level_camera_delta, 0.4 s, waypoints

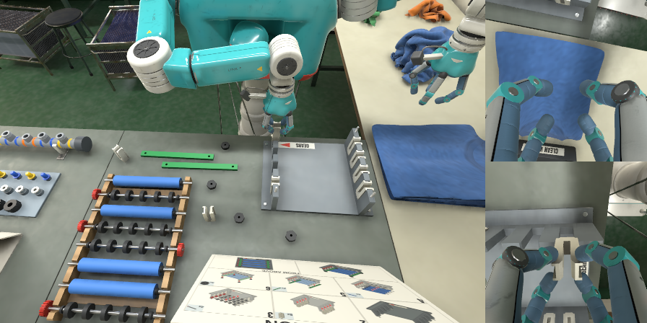R 82 517 472, 1 100 0, 78 -1 63, 28, tips 0 -20 123, 21 0 123, 0 22 123, -22 0 123. L 443 417 474, 0 100 -1, -78 0 63, 42, tips 0 27 123, 27 0 123, 0 -28 123, -27 0 123. Base. Camera 1417, -3 83 56, 100 3 0

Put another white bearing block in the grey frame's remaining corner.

R500538501500500500485t500504498i496500499m500495498r507500498 L500500500t500500500i500500500m500500500r500500500 B500500500
